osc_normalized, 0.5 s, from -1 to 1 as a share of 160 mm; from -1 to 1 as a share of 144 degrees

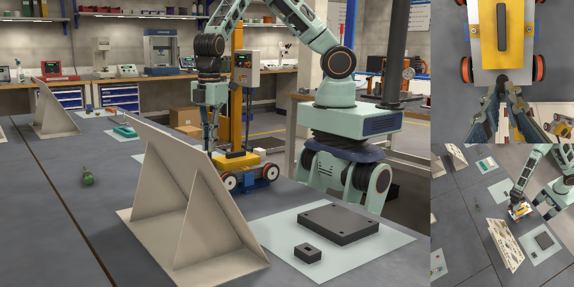R 505 -43 150, 0 0 -100, -23 97 0, 11. Base. Camera 1074 888 442, -52 -82 -26, -84 54 0

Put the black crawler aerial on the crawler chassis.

[0.001, -0.001, -0.034, 0.000, 0.000, -0.026, 1.00, 0.000, 0.000, 0.000]
